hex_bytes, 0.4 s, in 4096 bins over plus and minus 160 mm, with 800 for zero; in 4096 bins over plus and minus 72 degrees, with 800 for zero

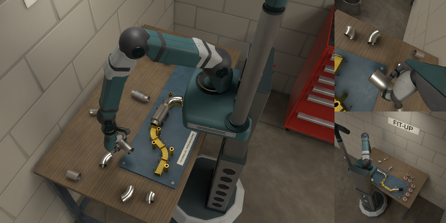R -203 1193 713, 44 80 41, -58 60 -55, 18, tips 15 24 124, 16 69 125, 6 45 63. Base. Camera 2162, 0 80 60, 100 0 0

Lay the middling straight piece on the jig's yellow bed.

BB4615976803A4CB09F98800800800800800800800800800800800800
